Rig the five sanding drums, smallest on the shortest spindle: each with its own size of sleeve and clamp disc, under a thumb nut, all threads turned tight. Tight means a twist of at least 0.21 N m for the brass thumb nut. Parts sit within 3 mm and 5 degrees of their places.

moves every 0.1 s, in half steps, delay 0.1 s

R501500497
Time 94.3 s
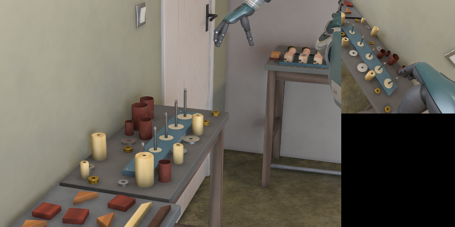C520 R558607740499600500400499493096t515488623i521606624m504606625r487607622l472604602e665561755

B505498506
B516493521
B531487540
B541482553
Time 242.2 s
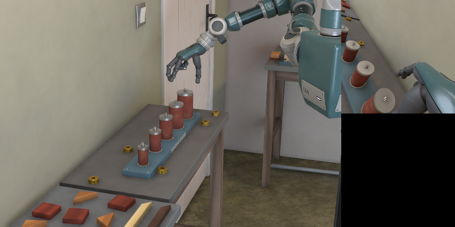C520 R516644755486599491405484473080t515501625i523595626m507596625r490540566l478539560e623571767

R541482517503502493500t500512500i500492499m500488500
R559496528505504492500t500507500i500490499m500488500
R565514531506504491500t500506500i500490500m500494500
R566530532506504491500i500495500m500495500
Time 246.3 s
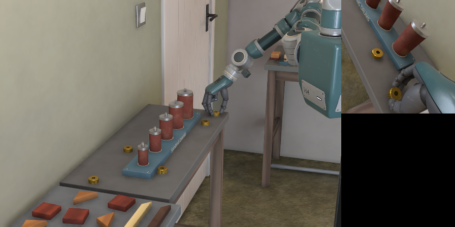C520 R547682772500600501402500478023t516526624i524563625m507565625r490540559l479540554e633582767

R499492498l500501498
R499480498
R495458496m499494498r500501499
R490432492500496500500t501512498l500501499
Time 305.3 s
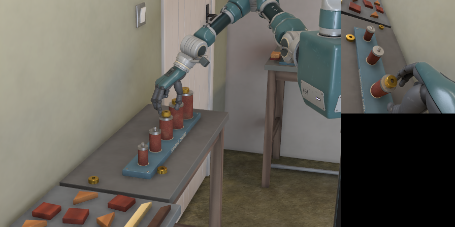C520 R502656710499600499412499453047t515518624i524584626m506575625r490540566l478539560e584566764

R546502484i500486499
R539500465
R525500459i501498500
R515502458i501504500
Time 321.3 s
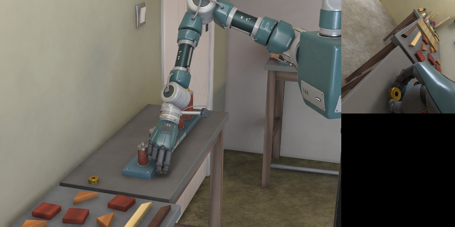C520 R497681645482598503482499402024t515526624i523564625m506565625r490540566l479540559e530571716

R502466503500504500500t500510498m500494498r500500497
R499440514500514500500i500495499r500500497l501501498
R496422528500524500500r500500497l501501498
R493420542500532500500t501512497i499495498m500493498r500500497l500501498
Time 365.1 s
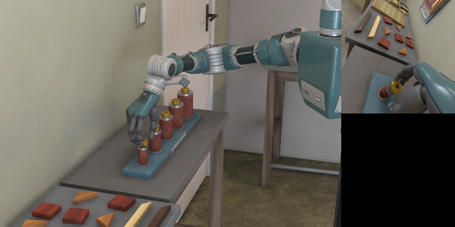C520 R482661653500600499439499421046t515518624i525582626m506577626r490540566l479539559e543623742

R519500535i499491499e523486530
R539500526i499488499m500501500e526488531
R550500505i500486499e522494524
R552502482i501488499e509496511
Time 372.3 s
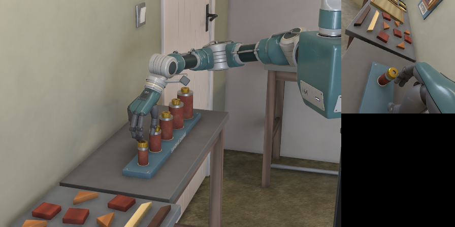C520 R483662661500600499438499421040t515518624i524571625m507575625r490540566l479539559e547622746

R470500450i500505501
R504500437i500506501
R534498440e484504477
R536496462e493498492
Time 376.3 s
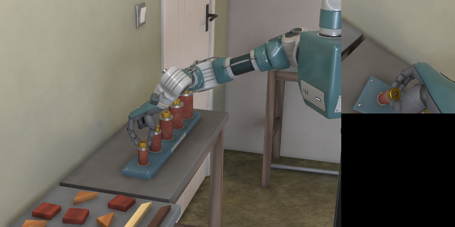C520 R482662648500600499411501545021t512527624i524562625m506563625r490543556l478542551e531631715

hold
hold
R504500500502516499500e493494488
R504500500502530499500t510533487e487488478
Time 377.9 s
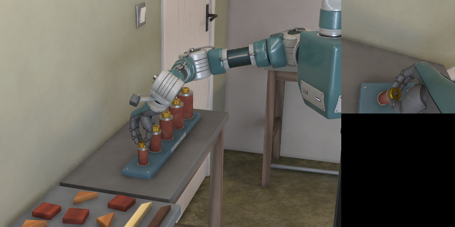C520 R482662648500600499437500577020t513527624i524561625m506564625r490543556l478542551e525618708

hold
Rt510526491i497487495m500487494
R505498501t504509498i499496499m500495498e497488499
R505496501t500499500i500501500m500501500e496480500
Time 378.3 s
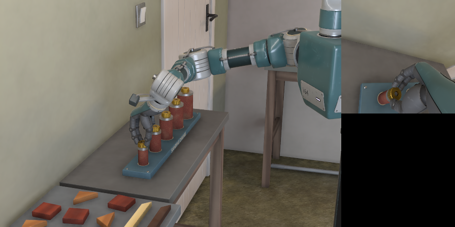C520 R482662648500600499437501578021t513527624i525562625m506564625r490543556l478542551e525618708

R504494500t500499500i500501500e497480502
R504492500t500499500i500502500m500502500e498484504
R503488498t500499500i499501500m500503500e498482504
R503484498t501496500i499506500m500506500r500499501l500499501e497478502
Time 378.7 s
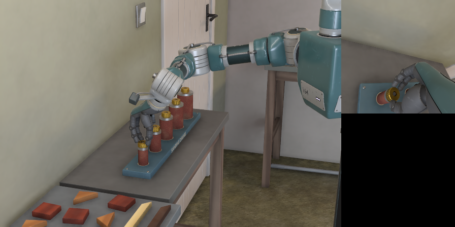C520 R482661649500600499438501578026t513524624i525565626m506566625r490543556l478542551e524614709

R501470497t501494500i499509500m500507500r500499502e495466499
R502458499t502496500r500498506l500499504e495452503
R503448498i500504500r500499504e496444505
R506444499t501500500r500498507l501499506
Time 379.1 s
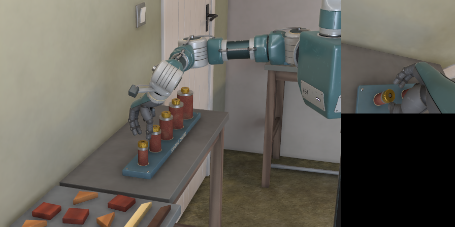C520 R482653649500600499438501578038t515520624i524573626m506573626r490541560l478540554e523605709

R511436496r500499505
R517426494t500501500r500499505l501499504
R530422489r500500502e504398495
R542424484e509384492
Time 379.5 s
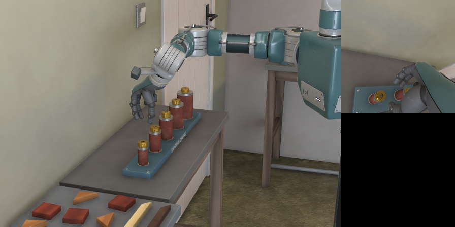C520 R485639648500600499437501578038t515520624i524573626m506573626r490540566l479539559e523592709

R552432482l500500501e514402492
R557444482e515426493
R552458482e514436489
R545470485e513448487
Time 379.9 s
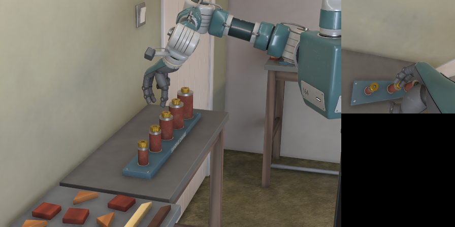C520 R495627644500600499437501578038t515520624i524573626m506573626r490540566l478539560e526575707

R532482488e510464489
R521488492e508476493
R511494496
hold
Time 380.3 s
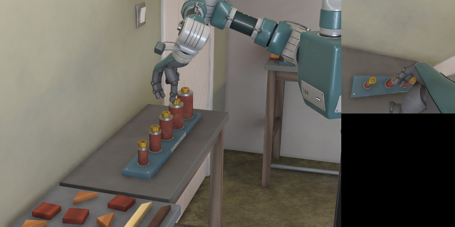C520 R500624643500600499437501578038t515520624i524573626m506573626r490540566l478539560e528569705

hold
hold
R503500498
hold
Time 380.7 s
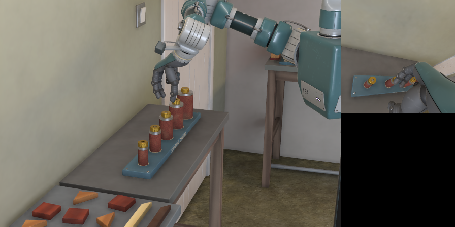C520 R500624643500600499437501578038t515520624i524573626m506573626r490540566l478539560e528569705

hold
hold
hold
hold
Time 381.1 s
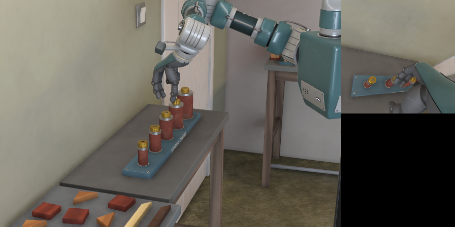C520 R500624643500600499437501578038t515520624i524573626m506573626r490540566l478539560e528569705

done
